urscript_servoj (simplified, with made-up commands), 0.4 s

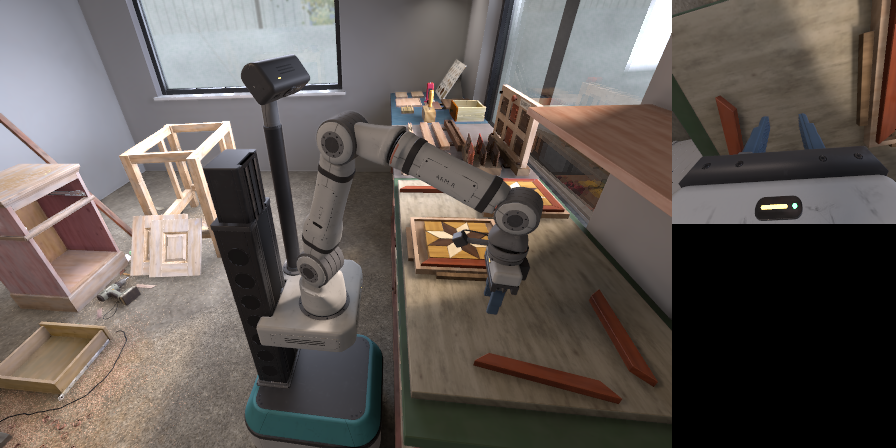R joints 25 9 100 0 72 -18, 480 -192 99, -1 0 -100, 12 99 0, 41. Torso joints 248. Base. Camera 247 -730 630, -15 83 -54, 99 14 -5
servoj([0.4301, 0.1619, 1.7420, 0.0004, 1.2482, -0.3081])
rq_move(159)
set_torso([0.248])
set_base([0.000, 0.000, 0.0000])

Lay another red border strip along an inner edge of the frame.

servoj([0.5700, 0.3397, 1.5416, -0.0019, 1.2688, -0.3775])
